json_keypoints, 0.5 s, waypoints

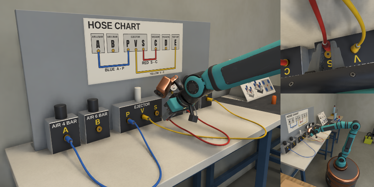R 674 23 52, 71 0 -70, 0 100 0, 15. Camera 50 640 350, 77 -59 -22, -61 -79 -2
{"arm": {"points": [589.2, 22.2, 136.4, 674.3, 5.3, 51.7, 674.3, 39.9, 51.9]}}

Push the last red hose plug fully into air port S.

{"arm": {"points": [599.2, 12.0, 140.4, 684.2, 2.2, 55.7, 684.3, 22.4, 55.8]}}
